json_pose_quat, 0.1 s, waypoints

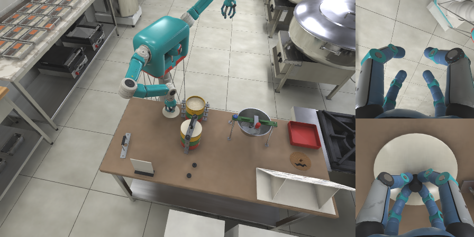R 323 -320 25, 0 0 -100, 94 -34 0, 14, tips 0 -13 123, 15 0 122, 0 14 123, -13 0 123. L 327 367 448, 0 0 -100, 1 -100 0, 42, tips 0 28 123, 28 0 123, 0 -28 123, -28 0 123. Base. Camera 916 -1037 1201, -35 47 -81, 80 60 0
{"right": {"position": [0.323, -0.320, 0.025], "rotation": [0.002, 0.817, 0.576, 0.001], "gripper": 0.014, "thumb": [0.000, -0.013, 0.123], "index": [0.015, 0.000, 0.122], "middle": [0.000, 0.014, 0.123], "ring": [-0.013, 0.000, 0.123]}, "left": {"position": [0.327, 0.367, 0.448], "rotation": [0.000, 1.000, 0.003, -0.001], "gripper": 0.042, "thumb": [0.000, 0.028, 0.123], "index": [0.028, 0.000, 0.123], "middle": [0.000, -0.028, 0.123], "ring": [-0.028, 0.000, 0.123]}, "base": [0.000, 0.000, 0.000]}

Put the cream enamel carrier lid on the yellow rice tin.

{"right": {"position": [0.323, -0.320, 0.035], "rotation": [0.003, 0.817, 0.576, 0.005], "gripper": 0.001, "thumb": [0.000, -0.002, 0.117], "index": [-0.001, 0.000, 0.114], "middle": [0.000, -0.002, 0.114], "ring": [0.005, 0.000, 0.113]}, "left": {"position": [0.327, 0.368, 0.448], "rotation": [0.000, 1.000, 0.000, -0.001], "gripper": 0.041, "thumb": [0.000, 0.027, 0.123], "index": [0.027, 0.000, 0.123], "middle": [0.000, -0.027, 0.123], "ring": [-0.027, 0.000, 0.123]}}
